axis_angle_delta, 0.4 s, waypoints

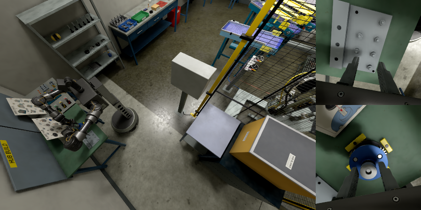R 445 -4 934, 0 0 -100, -36 -93 0, 42. L 401 259 976, 0 0 -100, -100 -7 0, 38. Base. Camera -130 1108 2245, -25 -35 -90, -69 71 -9

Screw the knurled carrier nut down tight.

right position: 0.0 0.1 0.1; rotation: -0.02 0.00 1.00 15.1; gripper: 1.9
left position: 0.0 0.0 0.0; rotation: -0.57 -0.77 0.28 0.1
base: 0.0 0.0 0.0
